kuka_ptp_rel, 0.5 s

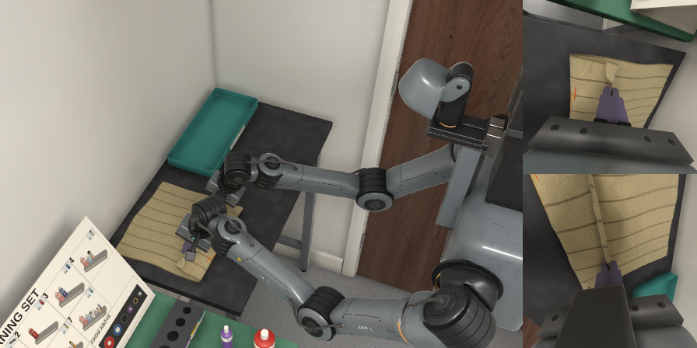R joints 43 -6 -18 64 -5 -85 -65, 701 -81 899, 37 -1 -93, 93 -2 37, 5. L joints 44 -6 -17 61 -11 -84 -63, 705 79 897, 36 -1 -93, 93 -2 36, 2. Torso joints 410. Base. Camera 156 922 2292, 25 -62 -74, -93 -38 0

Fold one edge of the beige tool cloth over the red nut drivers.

R: PTP_REL {A1 7.00, A2 -0.89, A3 -0.64, A4 -16.60, A5 0.54, A6 12.24, A7 0.04}
R: GRIP(5.6)
L: PTP_REL {A1 7.71, A2 -0.85, A3 -2.01, A4 -17.88, A5 1.86, A6 12.99, A7 -0.36}
L: GRIP(3.9)
